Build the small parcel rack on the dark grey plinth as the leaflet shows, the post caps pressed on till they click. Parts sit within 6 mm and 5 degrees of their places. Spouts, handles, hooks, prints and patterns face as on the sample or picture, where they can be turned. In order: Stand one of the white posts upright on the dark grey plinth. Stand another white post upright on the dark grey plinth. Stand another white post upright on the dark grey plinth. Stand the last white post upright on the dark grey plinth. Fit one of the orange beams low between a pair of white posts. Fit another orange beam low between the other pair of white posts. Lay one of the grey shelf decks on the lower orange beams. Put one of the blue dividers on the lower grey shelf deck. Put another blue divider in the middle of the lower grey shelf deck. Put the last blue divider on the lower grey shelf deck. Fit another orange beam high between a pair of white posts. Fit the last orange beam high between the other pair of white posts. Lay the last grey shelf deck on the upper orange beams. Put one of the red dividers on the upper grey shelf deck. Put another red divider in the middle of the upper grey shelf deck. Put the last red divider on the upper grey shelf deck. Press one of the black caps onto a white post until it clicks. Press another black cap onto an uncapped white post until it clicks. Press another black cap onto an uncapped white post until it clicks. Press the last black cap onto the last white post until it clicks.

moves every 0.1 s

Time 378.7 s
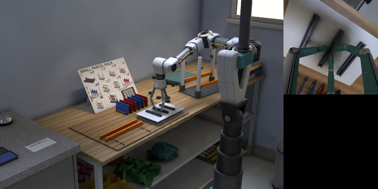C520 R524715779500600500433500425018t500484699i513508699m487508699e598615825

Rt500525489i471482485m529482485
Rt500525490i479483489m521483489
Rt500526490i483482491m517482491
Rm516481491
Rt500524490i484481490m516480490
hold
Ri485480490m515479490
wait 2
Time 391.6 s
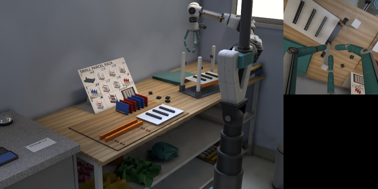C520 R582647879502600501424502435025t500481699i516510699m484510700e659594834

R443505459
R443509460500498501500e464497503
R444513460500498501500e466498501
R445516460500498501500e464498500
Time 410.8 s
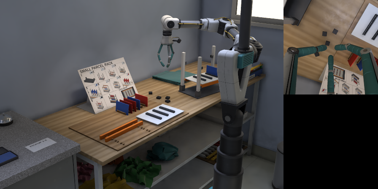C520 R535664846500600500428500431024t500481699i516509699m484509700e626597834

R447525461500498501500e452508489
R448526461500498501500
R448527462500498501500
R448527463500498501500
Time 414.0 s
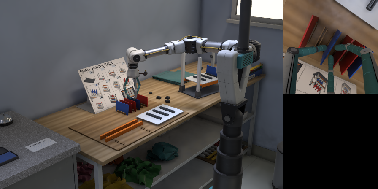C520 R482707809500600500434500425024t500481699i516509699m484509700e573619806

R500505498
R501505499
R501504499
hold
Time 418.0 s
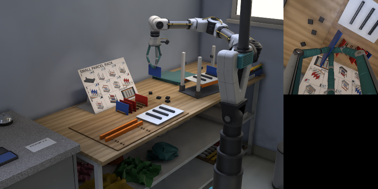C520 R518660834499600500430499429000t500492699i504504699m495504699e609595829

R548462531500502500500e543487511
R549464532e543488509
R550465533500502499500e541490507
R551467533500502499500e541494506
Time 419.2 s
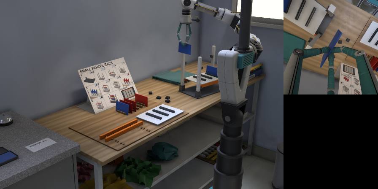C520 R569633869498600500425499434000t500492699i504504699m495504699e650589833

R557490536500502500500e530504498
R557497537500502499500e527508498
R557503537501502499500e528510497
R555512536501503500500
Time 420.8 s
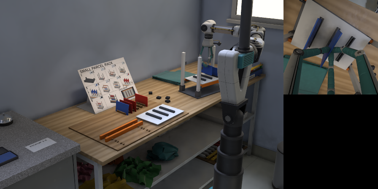C520 R614680899498600500421499438000t500492699i504504699m495504699e678608830

hold
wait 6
R499498498
Rt501514495i487490493m513490493
hold
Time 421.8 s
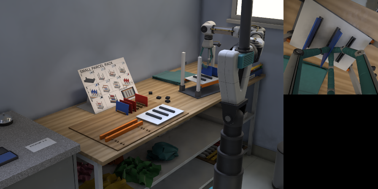C520 R613681899498600500421499438000t500492699i504504699m495504699e678609830

R500498498
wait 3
R500499498500500499500
R500500498501500498500
R500502498
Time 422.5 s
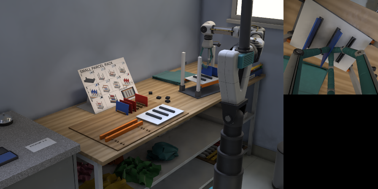C520 R614681899499600501421500438000t500492699i504504699m495504699e678609830

R500503498
R500504498500500499500
R500504498
R500504498
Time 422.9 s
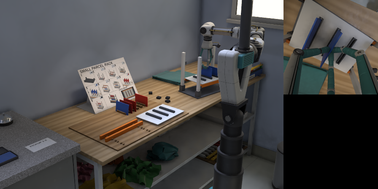C520 R614683899501600501421501438000t500492699i504504699m495504699e677609831

R500505498
R500505498
R500505498
R500504498
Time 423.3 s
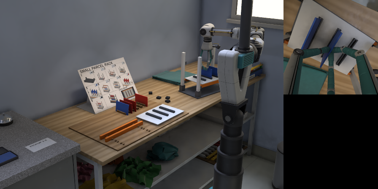C520 R614686899501600501421501438000t500492699i504504699m495504699e677610831

R500503498
R500503498
hold
hold
hold
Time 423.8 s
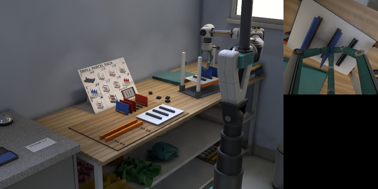C520 R613687899501600501421501438000t500492699i504504699m495504699e677610831

Rt501510497i491492496m510493496
Rt500504499i497497499m503497499
Rt500499500i501500500m499500500
Rt500499500i501501500m499501500
Rt500498500i501501500m498501500
Rt500498500i502501500
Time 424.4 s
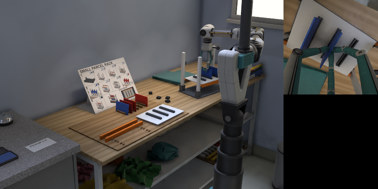C520 R613687899501600501421501438006t500489700i506505699m493505699e677610831

Rt500495500i506503500m494502500
Rt500492500i509504500m491504500
Ri508503500
hold
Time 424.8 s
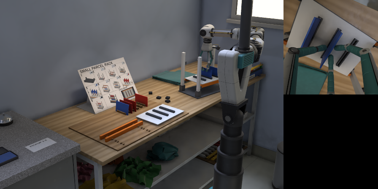C520 R613687899501600501421501438023t500481700i515509699m485509699e677610831

hold
Rm499500500
hold
hold
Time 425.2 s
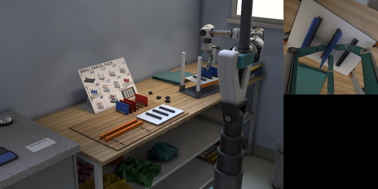C520 R613687899501600501421501438025t500481700i516509699m484509699e677610831

hold
hold
R500491498
R500482498
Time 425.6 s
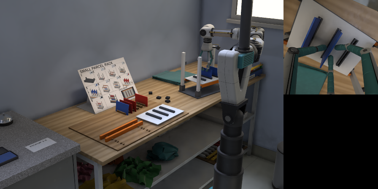C520 R614687899501600501421501438025t500481700i516509699m484509699e677610831

R499465497501501500500
R497451496501503500500e496488500
R491440491500506500500e493484501
R483436485500510500500e488481503
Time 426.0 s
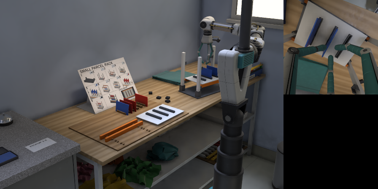C520 R612670898500600502419501442025t500481700i516509699m484509699e677607831

R473440478500515500500
R465446473500519500500
R460457469499522500500
R458468467499524500500
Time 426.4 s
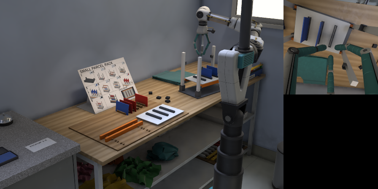C520 R600653889501600501408501461025t500481700i516509699m484509699e672601832

R458477467499525500500
R457484467500525500500
R458489467500525500500e479491503
R457494467500525500500e477490503
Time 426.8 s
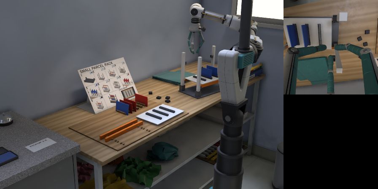C520 R586648879501600501401501489025t500481700i516509699m484509699e664598833

R457497467499525501500e476490503
R457499467500525501500
R458501467500525501500
R458503467500525501500
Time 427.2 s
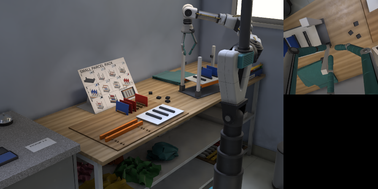C520 R571649868501600501402501518025t500481700i516509699m484509699e656594834

R457505467499524501500
R457507467499525500500
R457509467500525500500e469495500
R458509467500525500500e469495499
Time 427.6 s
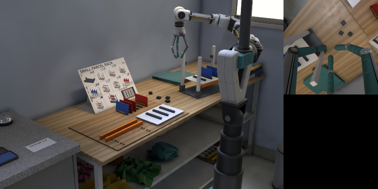C520 R557652858501600500411501546025t500481700i516509699m484509699e645593835

R458510467500525501500e470495498
R458511466500525501500
R457513467500525501500
R457514467500524501500
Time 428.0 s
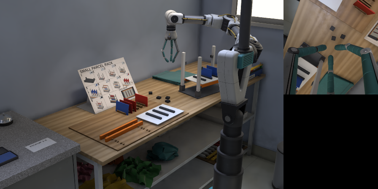C520 R542656847501600500428501569025t500481700i516509699m484509699e634591834

R457514467500524501500
R458515467500525501500
R457516467500525501500e462502492
R457517467500525500500e461500489
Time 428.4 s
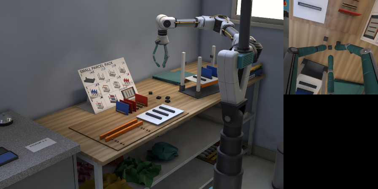C520 R527661836500600500451500587025t500481700i516509699m484509699e621592832

R457518467500525500500
R458518467500525500500
R458519467500524501500
R458519467501524501500
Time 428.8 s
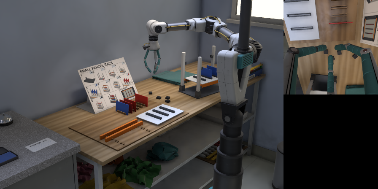C520 R513668826501600500478501598025t500481700i516509699m484509699e606593827

R458521467501524501500
R457521467501525501500e458510479
R457522467500525501500e457509476
R457523467500525501500
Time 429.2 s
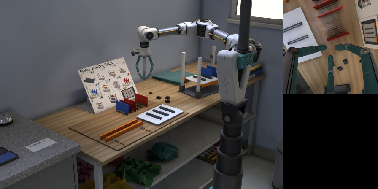C520 R498676815501600500507500600025t500481700i516509699m484509699e592596820

R458524467500525501500
R458525467501524501500
R458526468501524501500
R457526467501524501500
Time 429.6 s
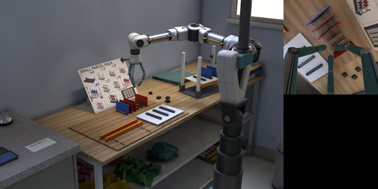C520 R484685805500600500535500594025t500481700i516509699m484509699e577601809

R457528467500525501500e457522455
R458530467500525500500
R461532469500523500500
R466534472501520501500
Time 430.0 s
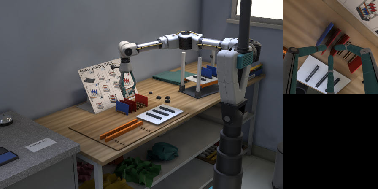C520 R470695794501600499560500580025t500481700i516509699m484509699e562609792

R477530481501514501500
R488525490
R496515496
hold
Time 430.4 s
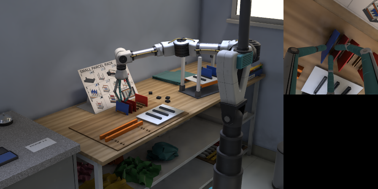C520 R465704791500600500567500574025t500481700i516509699m484509699e556617781

hold
hold
hold
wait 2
R503499499
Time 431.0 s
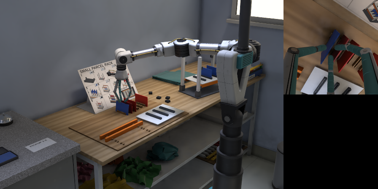C520 R465704791500600500567500574025t500481700i516509699m484509699e556617781

hold
hold
R502499499
hold
hold
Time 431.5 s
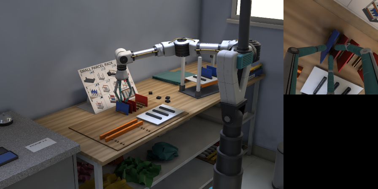C520 R465704791500600500567500574025t500481700i516509699m484509699e557617782

R502499497
R502499495
R502500494
R502502495
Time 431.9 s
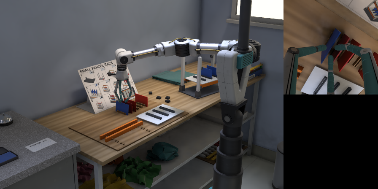C520 R465704790500600500567500574025t500481700i516509699m484509699e557617783

R501504496
R501505497
R501506498
R501506498
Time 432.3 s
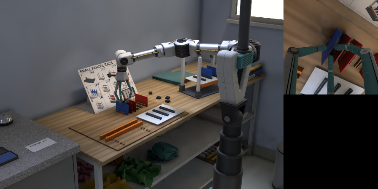C520 R465706790500600500567500574025t500481700i516509699m484509699e557618782

R501506499
R501505499
R501504499
R502503498
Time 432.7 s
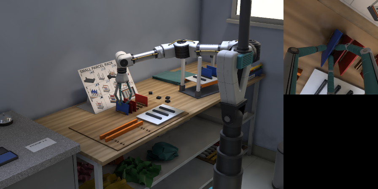C520 R465709790500600500567500574025t500481700i516509699m484509699e556620782

R502502498
hold
hold
hold
Rt500504500i498499500m502499500
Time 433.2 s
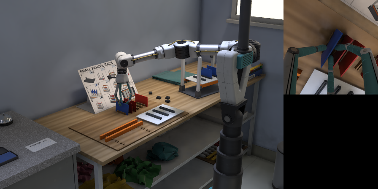C520 R465709790500600500567500574025t500481700i516509699m484509699e557620782

R501499498t500506500i496498500m504498500
Rt500506500m504498500
Rt500506500i496498500m504498500
Rt500506500i496498500m504498500
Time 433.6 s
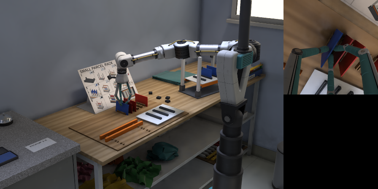C520 R465709790500600500567500574012t500489700i511507699m489507699e556620781

Rt500506500i496498500m504498500
Rt500506500i496498500m504497500
Rt500501499i500499500m505497500
Rt500500499m505496500
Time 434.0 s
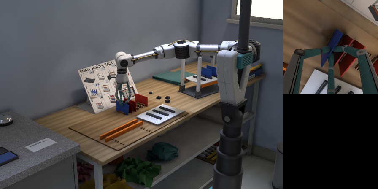C520 R465709790500600500567500574007t500491700i509506700m492506700e556620781

Rm506496499
Rt500504499i497498499m503497498
Rt500509497i491495497m508494496
Rt500513495i486492494m513491493
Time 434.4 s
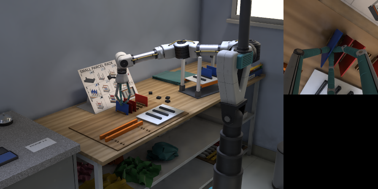C520 R465709790500600500567500574003t500492700i506505699m495505700e556620781

Rt500514494i487491493m515489492
Ri489491495
R501499498t500513495
R500499498
R500499497
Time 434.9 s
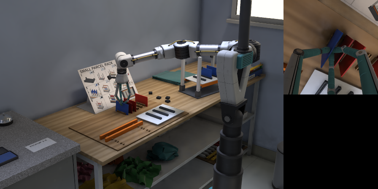C520 R465709789500600500567500574001t500493699i505505698m496505699e556620781

hold
hold
R501498498
Ri490490495m513488494
hold
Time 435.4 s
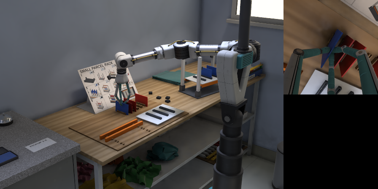C520 R465709789500600500567500574001t500493699i506505698m496505699e556620780

hold
R501492498
R501483498
R503466500e501479506
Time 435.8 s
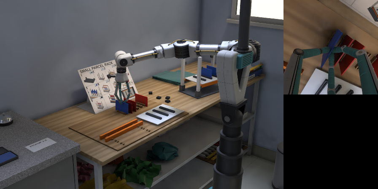C520 R465706789500600500567500574001t500493699i506504698m496504699e556619781

R507452502m512487493e505469514
R514441508e514461526
R522438513e520459533
R528439519500501500500
